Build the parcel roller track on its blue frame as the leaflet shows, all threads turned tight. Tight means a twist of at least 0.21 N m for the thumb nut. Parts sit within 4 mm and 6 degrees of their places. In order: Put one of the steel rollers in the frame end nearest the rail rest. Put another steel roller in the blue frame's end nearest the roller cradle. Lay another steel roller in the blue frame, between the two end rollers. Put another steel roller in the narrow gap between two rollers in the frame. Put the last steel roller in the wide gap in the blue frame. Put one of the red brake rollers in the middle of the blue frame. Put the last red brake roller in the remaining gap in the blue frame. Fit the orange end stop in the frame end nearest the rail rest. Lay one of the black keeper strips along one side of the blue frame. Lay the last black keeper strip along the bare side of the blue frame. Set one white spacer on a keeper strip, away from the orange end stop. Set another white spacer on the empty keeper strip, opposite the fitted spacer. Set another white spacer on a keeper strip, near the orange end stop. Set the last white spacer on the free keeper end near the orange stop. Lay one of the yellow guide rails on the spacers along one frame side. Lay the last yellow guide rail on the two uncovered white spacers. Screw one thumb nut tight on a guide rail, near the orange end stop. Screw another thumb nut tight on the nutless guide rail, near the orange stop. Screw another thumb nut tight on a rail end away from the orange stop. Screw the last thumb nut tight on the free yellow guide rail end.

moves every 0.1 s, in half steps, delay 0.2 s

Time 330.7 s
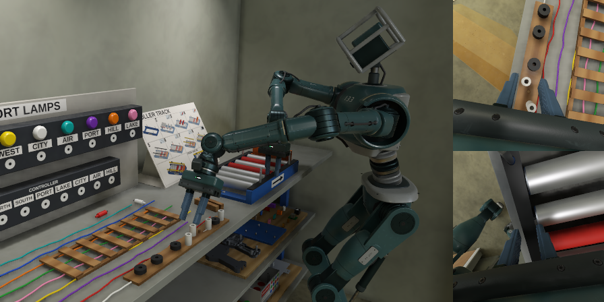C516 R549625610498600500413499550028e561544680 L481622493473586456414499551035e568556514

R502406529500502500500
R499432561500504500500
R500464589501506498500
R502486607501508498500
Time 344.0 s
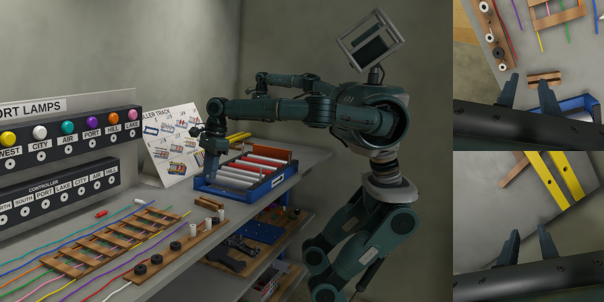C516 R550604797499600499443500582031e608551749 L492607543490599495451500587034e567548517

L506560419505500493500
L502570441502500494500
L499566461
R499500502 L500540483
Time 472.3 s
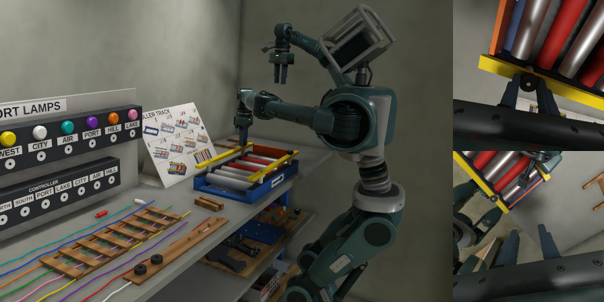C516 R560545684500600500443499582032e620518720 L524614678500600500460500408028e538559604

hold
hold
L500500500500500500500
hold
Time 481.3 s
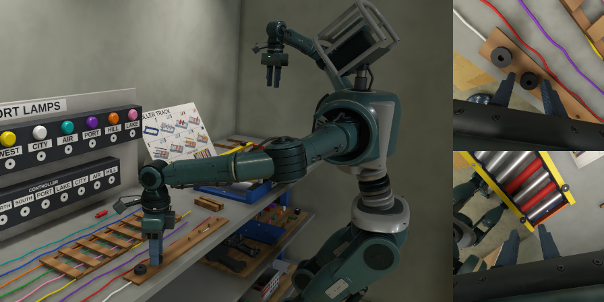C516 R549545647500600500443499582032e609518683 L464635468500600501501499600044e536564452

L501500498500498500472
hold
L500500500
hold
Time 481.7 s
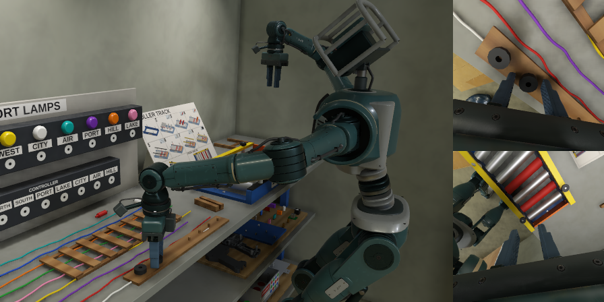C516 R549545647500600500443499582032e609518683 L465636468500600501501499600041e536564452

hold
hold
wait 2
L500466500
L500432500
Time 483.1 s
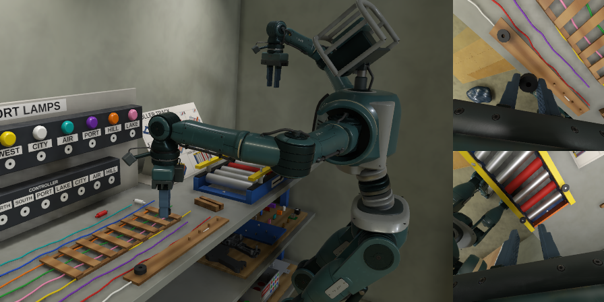C516 R549545647500600500443499582032e609518683 L470606477499600499496501600029e540560450

L557494595501486498500
L555494596501488498500
L556492597501488498500
L557490595501486498500e473488522
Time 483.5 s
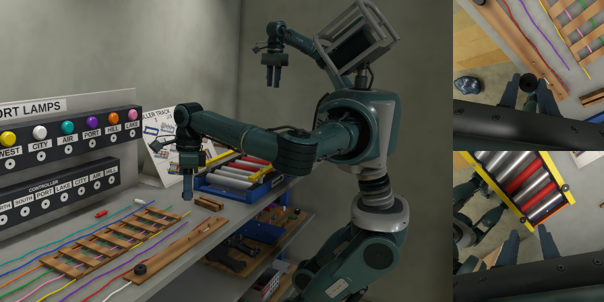C516 R549545647500600500443499582032e609517684 L482603497499600500486500599029e540559450

L556490597500486500500e467482526
L555490596502486501500
L555492594503486499500
L555492594501486498500
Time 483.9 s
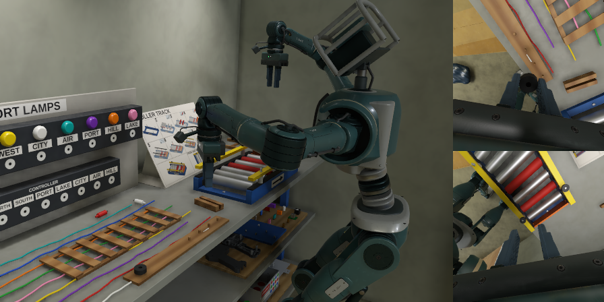C516 R549545647500600500443499582032e609518683 L494601517499600499476500597029e534556454

L555492594500486500500
L555490594500486500500e448478566
L555490594503486499500e452474574
L557490595501488498500e453472583
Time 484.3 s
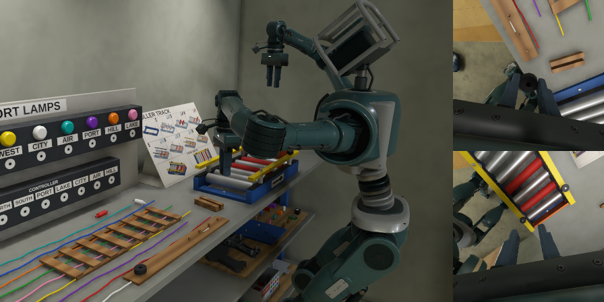C516 R549545647500600500443499582032e609518683 L507600537499600499467500594029e524553465

L555490594500488500500e457474591
L555490594500486500500e462474599
L555490594503486499500e470476600
L557490595503486499500e478476607
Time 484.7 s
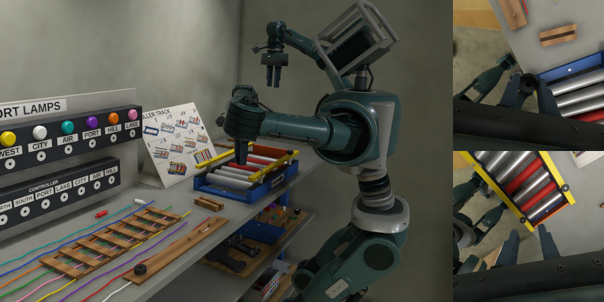C516 R549545647500600500443499582032e609518683 L519598558499600499458500591029e514547483

L555490594500486500500e486476610
L554494592500486500500e495478609
L544510571502490501500
L530528547502494501500
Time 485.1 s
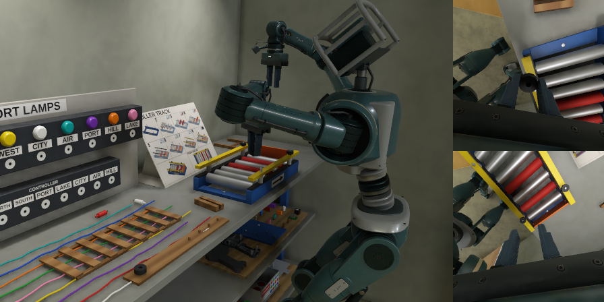C516 R549545647500600500443499582032e609518683 L531596578500600499449500586029e508542506

L513534524
L504528508
L500516500
hold
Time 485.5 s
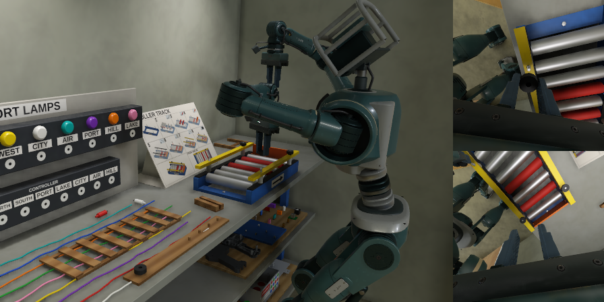C516 R549545647500600500443499582032e609518683 L538600589499600500444500583029e508542520

hold
hold
L500514500
L500530500
L500536500
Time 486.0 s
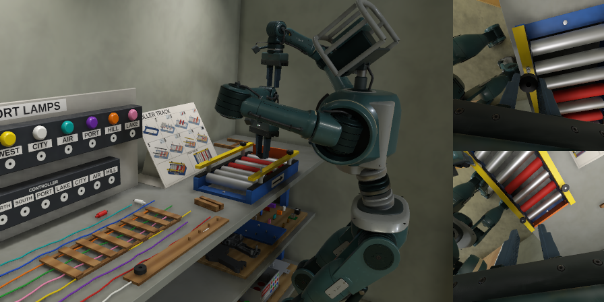C516 R549545647500600500443499582032e609518683 L538602589499600500444500583029e508543520

L500532500
L500520500
hold
hold
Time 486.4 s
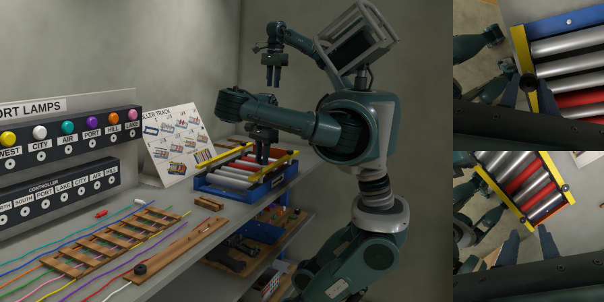C516 R549545647500600500443499582032e609518683 L538608589500600500444500583029e507546521

hold
L500500500
L500502500
L500506500
L500510500
L500512500
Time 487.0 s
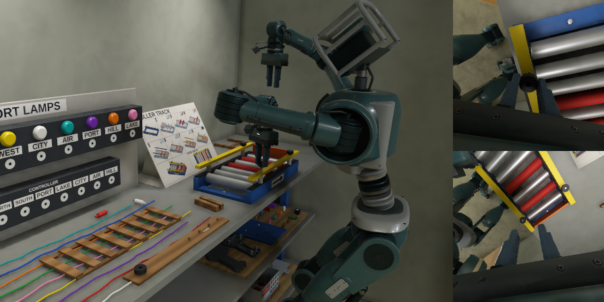C516 R549545647500600500443499582032e609518683 L538610589499600500444500583029e507547521

L500512500
L500500500
hold
hold
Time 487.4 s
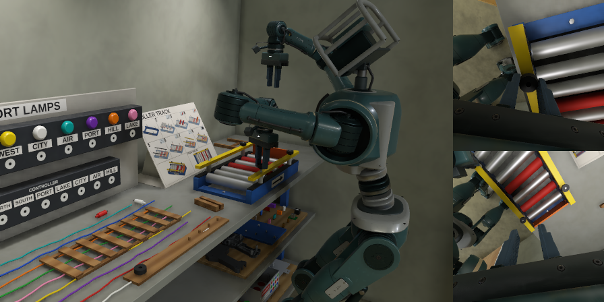C516 R549545647500600500443499582032e609518683 L538612589500600500444500583029e507548521

hold
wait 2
L501502498
L501504498
hold
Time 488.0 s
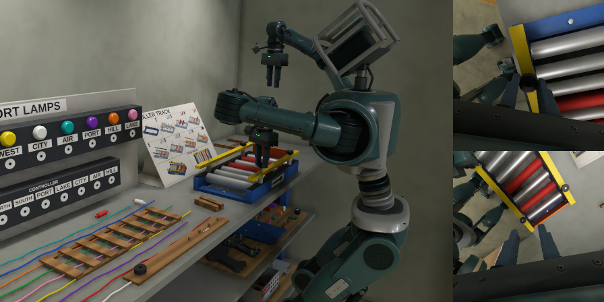C516 R549545647500600500443499582032e609518683 L538610589499600500444500583029e507547521

L502502501
hold
L501500503
L501500503
L501500504
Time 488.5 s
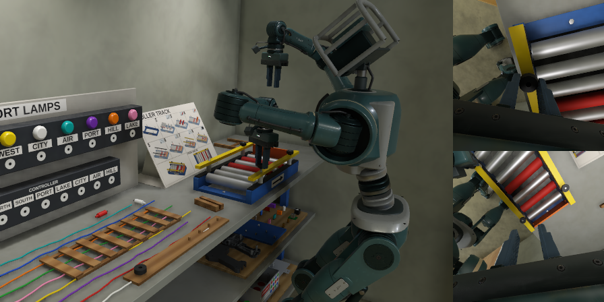C516 R549545647500600500443499582032e609518683 L538611589499600500444500583029e507548521

L499502504
hold
L497502501
hold
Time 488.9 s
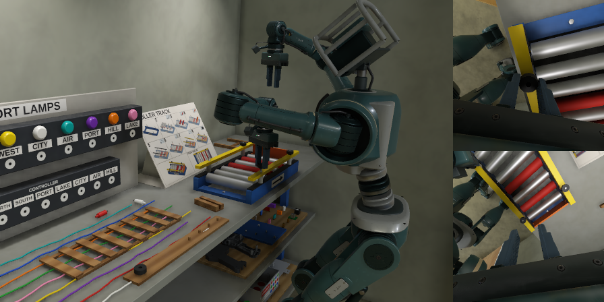C516 R549545647500600500443499582032e609518683 L538611589499600499444500583029e507548521

L498500499
L501500498500498500500
hold
L502502501500500500500
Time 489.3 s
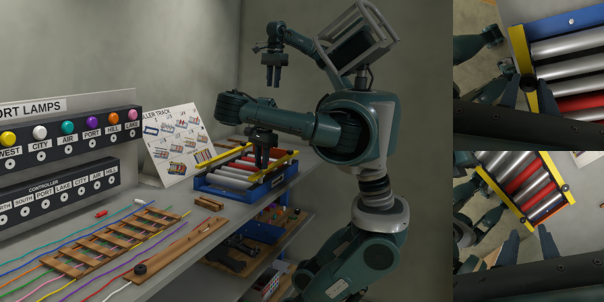C516 R549545647500600500443499582032e609518683 L538611589500600500444500583029e507548521

hold
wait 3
L500502500
L500506500
L500510500
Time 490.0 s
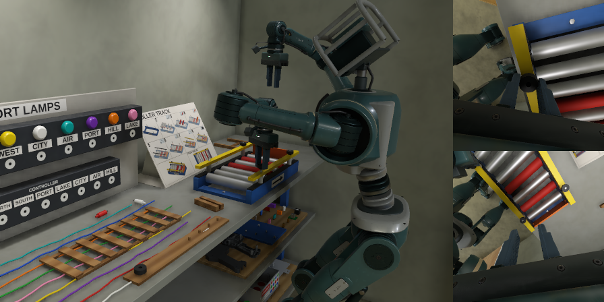C516 R549545647500600500443499582032e609518683 L538612589500600500444500583029e507548521

L500512500
L500508500
L500500500
hold
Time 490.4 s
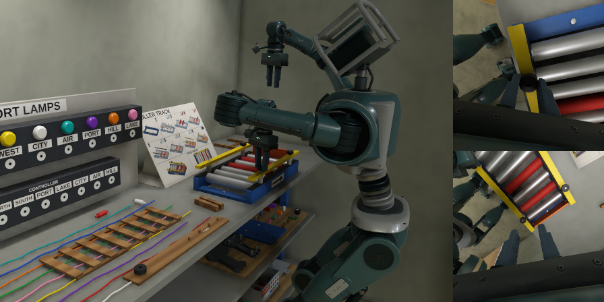C516 R549545647500600500443499582032e609518683 L538613589500600500444500583029e507549521

hold
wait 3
L502500501500544500500
L502500501500588500500
L501500503500604500500
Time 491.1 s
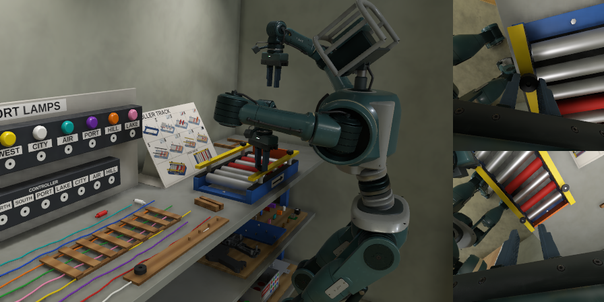C516 R549545647500600500443499582032e609518683 L538613589500600500447500585029e507549521

L499500502500606500500
L499500502500608500500
L499500502500608500500
L501500503500606500500
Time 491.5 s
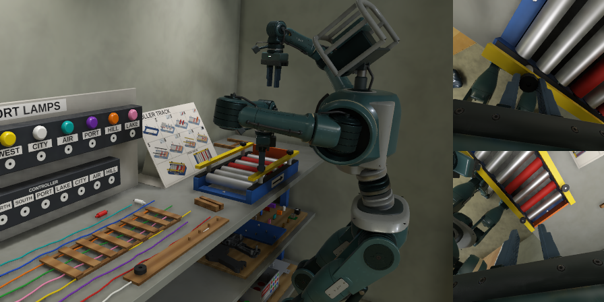C516 R549545647500600500443499582032e609518683 L538613589500600500520500598029e507551521

L501500503500606500500
L501500503500606500500e500500500
L501500503500606500500
L501500503500606500500
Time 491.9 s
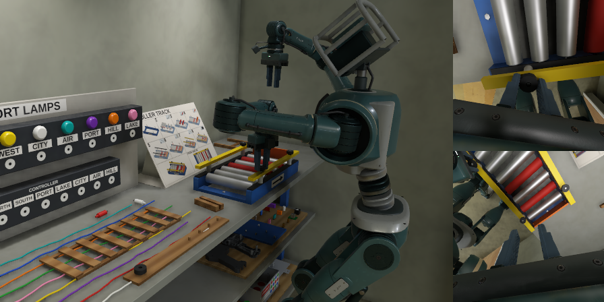C516 R549545647500600500443499582032e609518683 L538613589499600500584500555029e506553521

L501500503500608500500
L501500503500608500500
L501500503500606500500
L501500503500606500500
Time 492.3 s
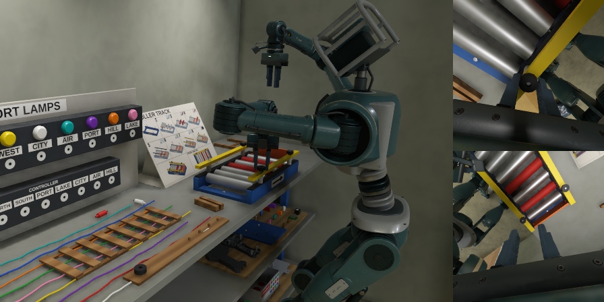C516 R549545647500600500443499582032e609518683 L538613589500600500598500479029e506554521

L501500503500606500500e501500504
L501500503500606500500
L501500503500608500500
L502500501500608500500
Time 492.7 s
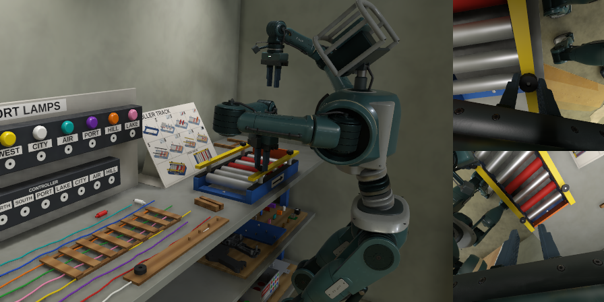C516 R549545647500600500443499582032e609518683 L538613589500600500555500416029e506556521

L502500501500608500500
L502500501500606500500
L502500501500606500500
L502500501500608500500
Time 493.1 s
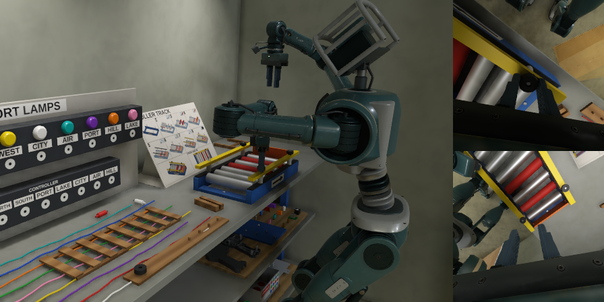C516 R549545647500600500443499582032e609518683 L538613589500600500479500402029e506557521

L502500501500608500500
L502500501500606500500
L502500501500606500500e500498500
L502500501500606500500
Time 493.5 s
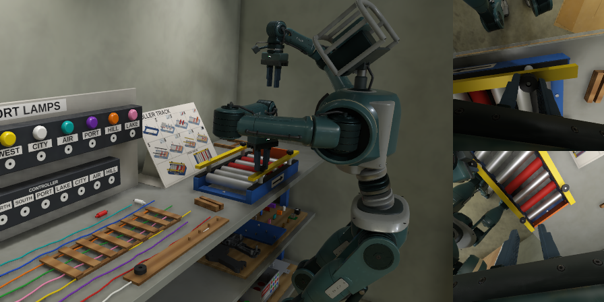C516 R549545647500600500443499582032e609518683 L538613589500600500416500446029e506558521

L502500501500600500500
L502500501500564500500
hold
hold
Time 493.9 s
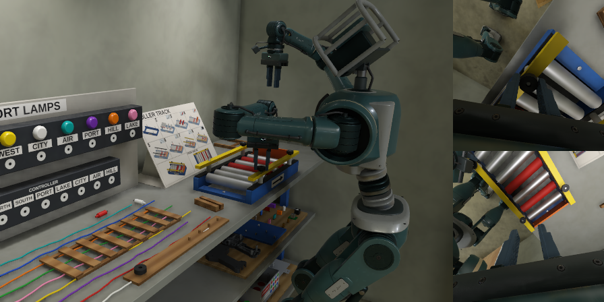C516 R549545647500600500443499582032e609518683 L538613589500600500401500516029e506558521

L502500501500500500500
L502500501500500500510
L502500501500498500507
L500500500500488500500
L498500499500452500500
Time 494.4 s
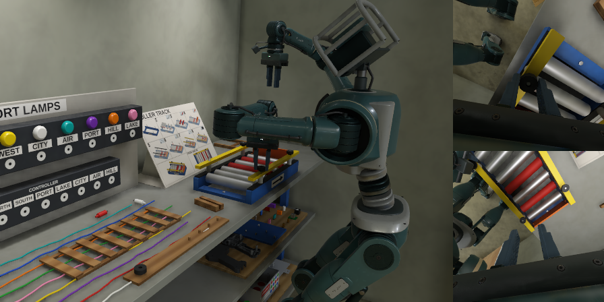C516 R549545647500600500443499582032e609518683 L538613589500600500402500521032e506558521

L498500499500416500500
L500500500500398500500
L500500500500396500500e500494500
L500500500500396500500
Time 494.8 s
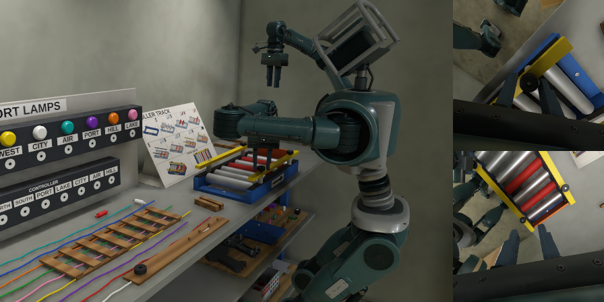C516 R549545647500600500443499582032e609518683 L538613589500600500401500487036e506558521

L500500500500394500500
L500500500500394500500
L500500500500394500500e500492500
L500500500500394500500
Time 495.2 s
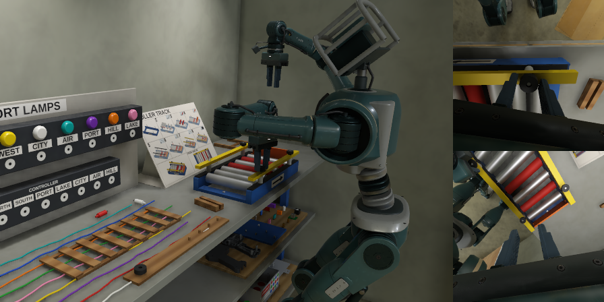C516 R549545647499600500443499582032e609518683 L538614589500600500438500421036e506558521

L500500500500394500500
L500500500500394500500
L500500500500396500500e499492496
L500500500500396500500
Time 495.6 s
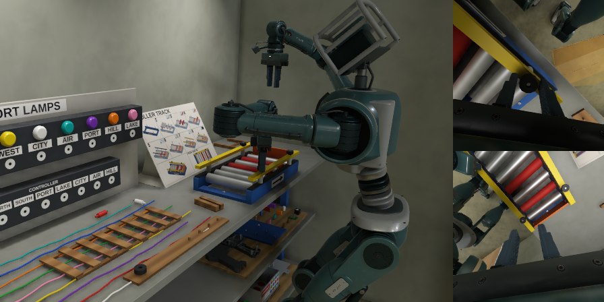C516 R549545647499600500443499582032e609517684 L538614589500600500512500401036e506557521

L500500500500396500500
L500500500500394500500
L500500500499394502500
L500500500499394502500
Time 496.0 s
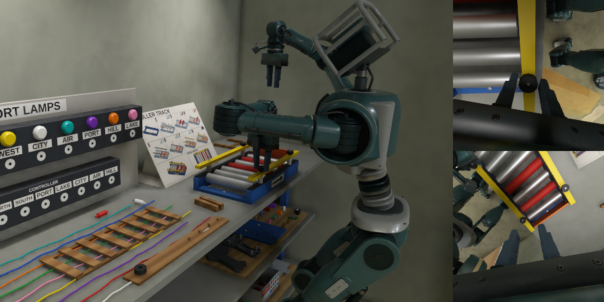C516 R549545647500600500443499582032e609518683 L538614589500600500578500437036e506555521

L500500500502394501500
L500500500502394501500e502488501
L498500499500396500500
L500500500500396500500
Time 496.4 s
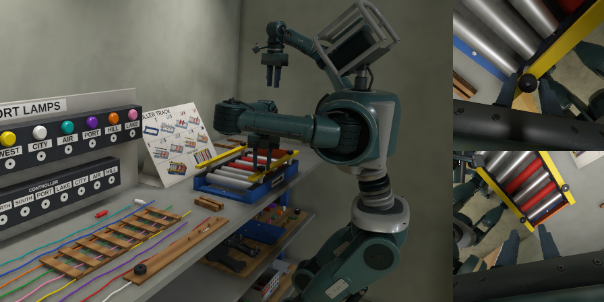C516 R549545647500600500443499582032e609518683 L538614589499600500599501510036e506555521

L500500500500394500500
L500500500500396500500
L500500500500394500500
L500500500500394500500e502488501
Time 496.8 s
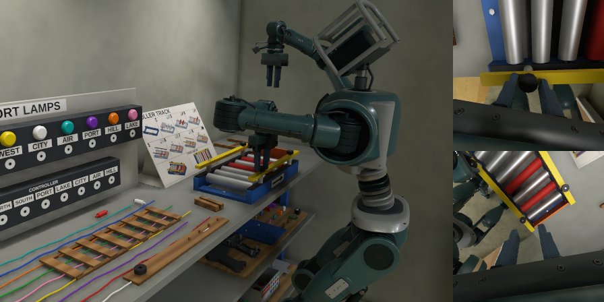C516 R549545647500600500443499582032e609518683 L538614589499600500564500577036e506553521

L500500500500402500479
L500500500500436500500
L500498500500480500500
L500500500500536500500
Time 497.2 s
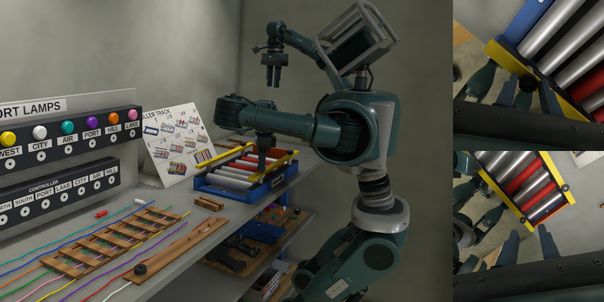C516 R549545647500600500443499582032e609518683 L538614589500600500493500600032e507551521

L500500500500582500500
L500500500500604500500
L500500500500608500500
L500500500500608500500
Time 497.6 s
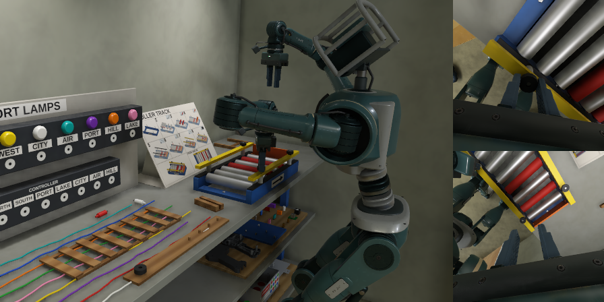C516 R549545647500600500443499582032e609518683 L538614589500600500511500599027e507552521

L500500500500606500500
L500500500500606500500
L500500500500606500500e500500500
L500500500500606500500
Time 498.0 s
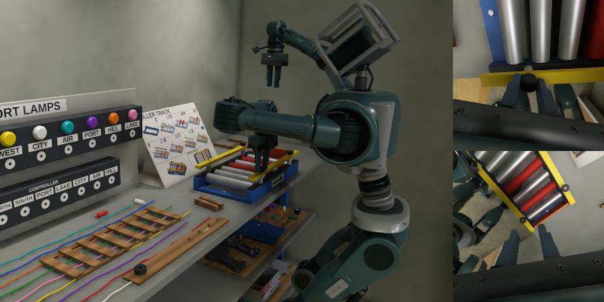C516 R549545647500600500443499582032e609518683 L538614589499600500579500562027e506554521

L500500500500606500500
L500500500500608500500
L500500500500608500500
L500500500500606500500
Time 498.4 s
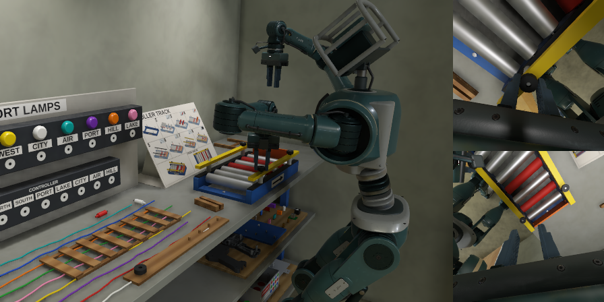C516 R549545647499600500443499582032e609518683 L538614589500600500599500488027e506555521

L500500500500606500500
L500500500500606500500
L500500500500608500500
L500500500500606500500e501496503
